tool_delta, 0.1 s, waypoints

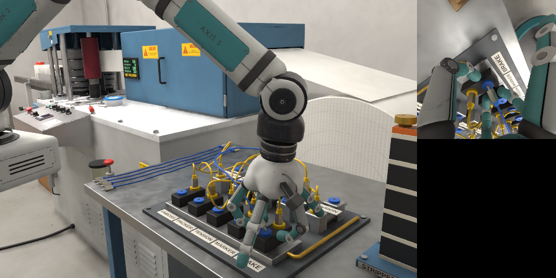R 97 331 579, -8 99 9, -68 -12 72, 42, tips 0 -29 133, 112 -36 129, 17 24 132, -17 23 133, -113 -37 129. Base. Camera 1189, -1 26 97, 100 3 0

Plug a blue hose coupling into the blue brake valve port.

R500507500502501500496t500502499i501499500m500499499r501499499l501500500 B500499500
